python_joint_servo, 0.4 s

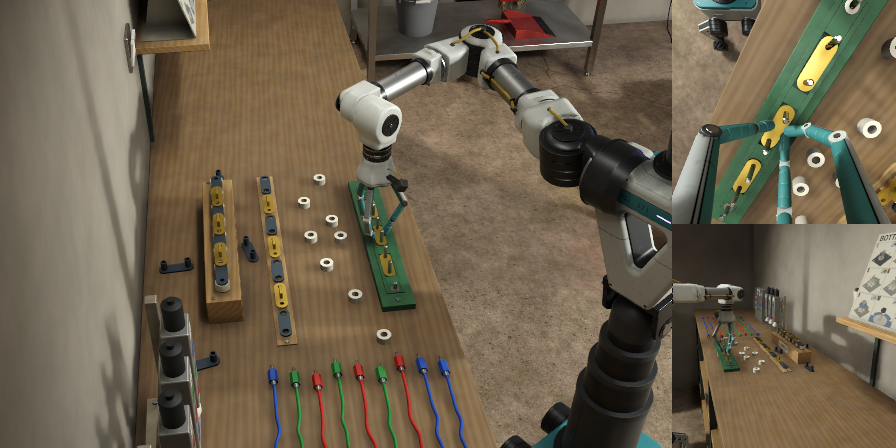R joints 82 115 -78 118 -85 87 -146, 274 -510 31, 0 0 -100, 87 -49 0, 9, tips 0 -22 199, 4 4 199, -4 4 199. Torso joints 277. Base. Camera 1253 581 1185, -49 -62 -61, -78 62 0
arm.servo_j([1.425, 2.003, -1.360, 2.067, -1.489, 1.512, -2.551])
arm.gripper.move(0.009)
arm.move_thumb(0.000, -0.022, 0.199)
arm.move_index(0.004, 0.004, 0.199)
arm.move_middle(-0.004, 0.004, 0.199)
torso.move(0.277)
base.move(0.000, 0.000, 0.000)

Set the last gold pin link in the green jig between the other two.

arm.servo_j([1.424, 2.004, -1.361, 2.064, -1.490, 1.511, -2.555])
arm.gripper.move(0.000)
arm.move_thumb(0.000, -0.017, 0.197)
arm.move_index(0.004, 0.002, 0.196)
arm.move_middle(-0.005, 0.002, 0.196)
